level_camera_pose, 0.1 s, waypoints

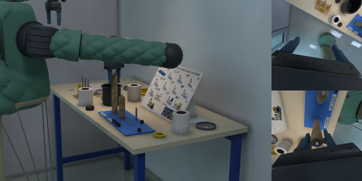R -117 507 2239, 0 100 0, -68 0 -73, 46. L -484 212 2505, 0 100 0, 63 0 -78, 110. Base. Camera 697, 0 24 97, 100 0 0
R471627810500600500432500427046 L379553876500600500563500422110 B500500500

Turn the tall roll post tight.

R471627810500600500431500428051 B500499500
